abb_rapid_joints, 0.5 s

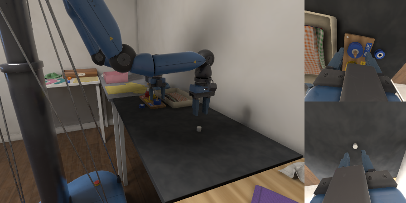R joints 4 21 73 0 -94 -94, 563 -253 863, 0 0 -100, 100 0 0, 38. L joints -12 13 78 0 -91 -77, 506 122 827, 1 0 -100, -100 0 -1, 68. Torso joints 762. Base. Camera 135 -847 1151, 31 89 -32, 94 -33 -1
T_ROB_R: MoveAbsJ [4.4,20.9,73.2,0.1,-93.9,-94.3], vmax, fine, tool0;
T_ROB_R: g_MoveTo 38.1;
T_ROB_L: MoveAbsJ [-12.3,12.8,78.4,0.1,-90.8,-77.5], vmax, fine, tool0;
T_ROB_L: g_MoveTo 68.0;
Set_torso [761.9];
Set_base [0.0,0.0,0.0];

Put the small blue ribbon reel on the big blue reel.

T_ROB_R: MoveAbsJ [4.4,20.8,73.4,0.1,-93.9,-94.3], vmax, fine, tool0;
T_ROB_L: MoveAbsJ [-12.8,7.4,92.3,0.1,-99.3,-76.9], vmax, fine, tool0;
T_ROB_L: g_MoveTo 63.0;
Set_base [-0.1,-0.1,0.0];
